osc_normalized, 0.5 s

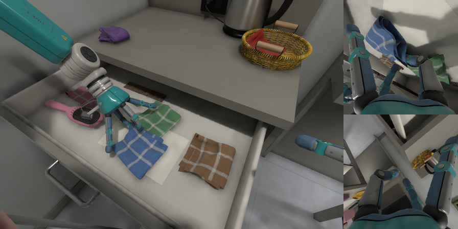R 345 -130 238, 77 18 -61, 59 15 79, 16, tips 0 -15 123, 96 0 109, 0 15 123, -96 0 108. L 328 273 38, -2 -67 -74, 7 74 -67, 18, tips 0 16 123, 93 0 112, 0 -16 123, -91 0 113. Base. Head 31 49. Camera 143 41 411, 56 34 -75, 52 -85 0

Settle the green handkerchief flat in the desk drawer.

[0.000, 0.000, 0.000, 0.000, 0.000, 0.000, 0.74, 0.000, 0.000, 0.000, 0.000, 0.000, 0.000, 0.000, 0.000, 0.000, 0.000, 0.000, 0.000, 0.071, 0.026, 0.023, 0.000, 0.001, 0.028, 0.72, 0.000, 0.000, 0.000, 0.000, 0.000, 0.000, 0.000, 0.000, 0.000, 0.000, 0.000, 0.000, 0.000, 0.000, 0.000, 0.000, 0.000]
